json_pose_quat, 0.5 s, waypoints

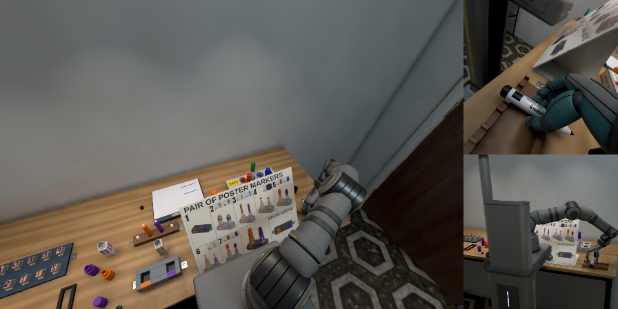R 248 -353 25, -31 -4 -95, 2 100 -5, 24, tips 13 20 105, 20 57 106, 5 57 106. Base. Camera 15 127 762, 67 -27 -69, -38 -93 0
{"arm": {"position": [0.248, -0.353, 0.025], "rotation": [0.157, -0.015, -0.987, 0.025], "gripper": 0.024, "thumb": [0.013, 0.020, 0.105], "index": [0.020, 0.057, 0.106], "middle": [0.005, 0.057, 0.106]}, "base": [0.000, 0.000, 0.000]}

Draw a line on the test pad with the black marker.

{"arm": {"position": [0.249, -0.353, 0.025], "gripper": 0.002, "thumb": [0.013, 0.029, 0.103], "index": [0.020, 0.050, 0.104], "middle": [0.006, 0.051, 0.104]}}
